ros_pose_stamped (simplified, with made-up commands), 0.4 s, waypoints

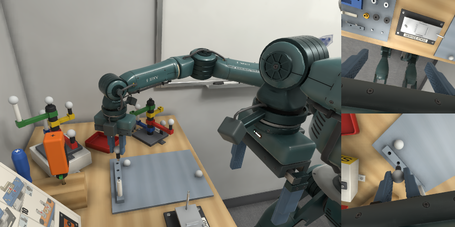R 611 -299 104, 0 -1 -100, -87 50 -1, 22. L 414 78 272, 0 0 -100, 0 -100 0, 110. Base. Camera 645 306 555, -28 -84 -47, -96 29 5
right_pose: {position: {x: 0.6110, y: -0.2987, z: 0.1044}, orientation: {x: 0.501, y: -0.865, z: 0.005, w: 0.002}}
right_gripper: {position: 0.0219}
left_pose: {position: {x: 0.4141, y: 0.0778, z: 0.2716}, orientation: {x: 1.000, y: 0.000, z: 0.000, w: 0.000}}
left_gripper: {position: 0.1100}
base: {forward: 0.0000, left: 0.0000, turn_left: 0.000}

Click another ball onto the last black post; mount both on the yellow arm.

right_pose: {position: {x: 0.5385, y: -0.3828, z: 0.2086}, orientation: {x: 0.454, y: -0.891, z: 0.004, w: 0.002}}
right_gripper: {position: 0.0000}
left_pose: {position: {x: 0.4139, y: 0.0777, z: 0.2714}, orientation: {x: 1.000, y: 0.000, z: 0.000, w: 0.000}}
base: {forward: -0.0001, left: 0.0000, turn_left: 0.000}
